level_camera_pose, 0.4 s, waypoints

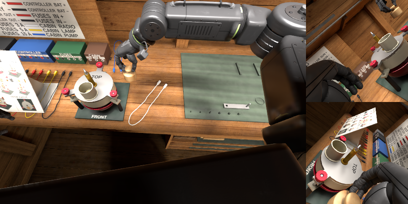R -91 363 353, 1 100 -2, -96 2 29, 22, tips 13 21 104, 20 55 105, 6 55 105, -8 35 49, -18 34 44. L -478 412 153, 16 91 39, -33 42 -84, 32, tips 13 -17 105, 20 -62 105, 5 -61 105, -8 -34 56, -18 -33 50. Base. Camera 1444, 0 87 50, 100 0 0
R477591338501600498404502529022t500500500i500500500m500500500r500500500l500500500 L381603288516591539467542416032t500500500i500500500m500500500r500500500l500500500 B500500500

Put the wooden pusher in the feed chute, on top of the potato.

R439590328501600499400501504007t501509498i499496499m500496498r500499501 Li500499500
